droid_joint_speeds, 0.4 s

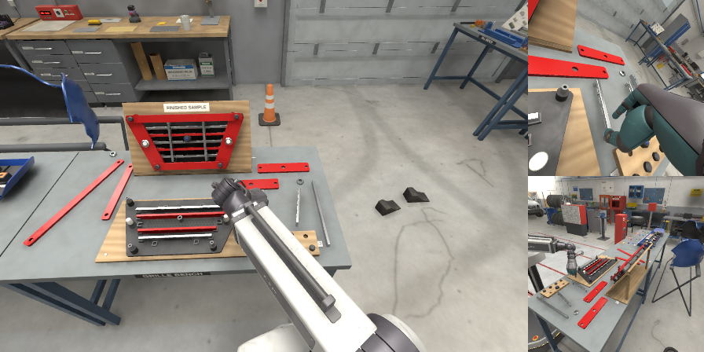R joints -31 85 1 -36 -80 85, 542 179 82, 0 2 -100, 65 -76 -2, 7, tips 15 29 122, 15 66 123, 6 36 87, -8 31 78, -19 32 70. Torso joints 695. Base. Head -3 47. Camera 33 168 803, 68 -4 -73, -5 -100 0

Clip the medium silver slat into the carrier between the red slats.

[0.51, -0.03, 0.004, -0.03, -0.11, 0.19, 0.92, 0.000, 0.000, 0.000, 0.000, 0.000, 0.000, 0.000, 0.000, 0.000, 0.000, 0.000, 0.000, 0.000, 0.000, 0.000, 0.000, 0.000, 0.000, 0.000, 0.00, 0.00]
